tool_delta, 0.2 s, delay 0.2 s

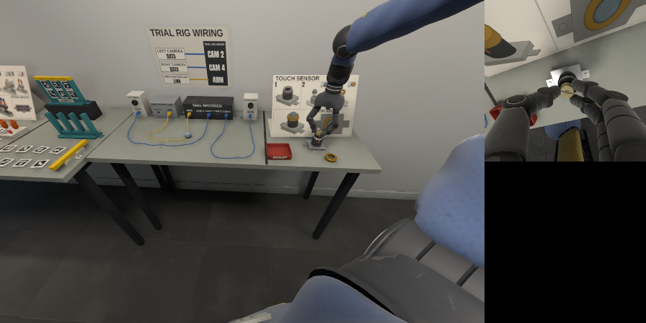R 354 452 708, -1 100 1, 93 1 -38, 17, tips 0 -20 177, 15 20 178, -15 20 178. Base. Camera 548, 0 68 74, 100 0 0

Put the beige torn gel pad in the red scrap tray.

R457446482500500487485t500508497i500494498m500493498 B500500500
